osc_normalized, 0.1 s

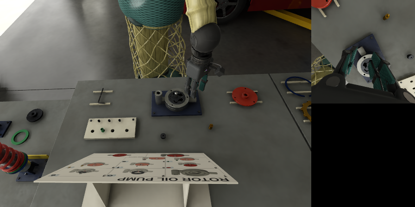R 738 -170 109, 0 0 -100, 32 -95 0, 42. Base. Camera 1091 -475 632, -55 20 -81, 42 91 -6

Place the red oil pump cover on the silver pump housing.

[0.051, 0.146, -0.024, -0.003, 0.003, 0.155, 0.24, 0.000, 0.000, 0.000]
